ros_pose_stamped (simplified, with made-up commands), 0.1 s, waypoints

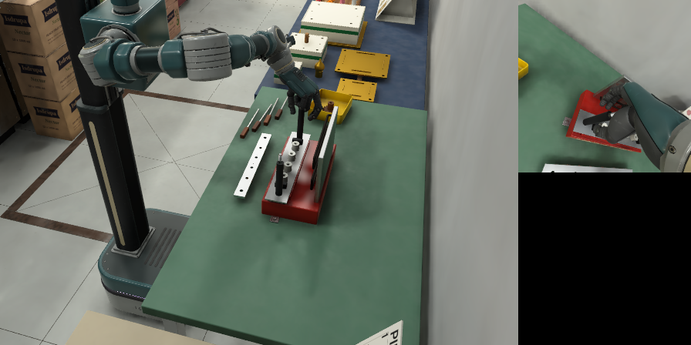R 546 31 153, 0 -6 -100, 98 -19 2, 40, tips 15 18 124, 23 72 125, 6 74 125, -10 41 60, -22 40 54. Base. Camera 733 -1131 918, -20 74 -65, 96 27 1
pose: {position: {x: 0.5458, y: 0.0311, z: 0.1534}, orientation: {x: 0.772, y: 0.635, z: -0.019, w: 0.026}}
gripper: {position: 0.0404}
thumb: {thumb_x: 0.0150, thumb_y: 0.0176, thumb_z: 0.1242}
index: {index_x: 0.0232, index_y: 0.0722, index_z: 0.1250}
middle: {middle_x: 0.0062, middle_y: 0.0737, middle_z: 0.1253}
ring: {ring_x: -0.0100, ring_y: 0.0412, ring_z: 0.0603}
little: {little_x: -0.0218, little_y: 0.0402, little_z: 0.0544}
base: {forward: 0.0000, left: 0.0000, turn_left: 0.000}

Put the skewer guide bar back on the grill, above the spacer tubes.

pose: {position: {x: 0.5361, y: 0.0284, z: 0.1934}, orientation: {x: 0.775, y: 0.631, z: -0.019, w: 0.026}}
gripper: {position: 0.0547}
thumb: {thumb_x: 0.0150, thumb_y: 0.0113, thumb_z: 0.1242}
index: {index_x: 0.0232, index_y: 0.0814, index_z: 0.1250}
middle: {middle_x: 0.0062, middle_y: 0.0819, middle_z: 0.1253}
ring: {ring_x: -0.0100, ring_y: 0.0404, ring_z: 0.0635}
little: {little_x: -0.0210, little_y: 0.0395, little_z: 0.0573}
base: {forward: 0.0001, left: -0.0005, turn_left: 0.000}
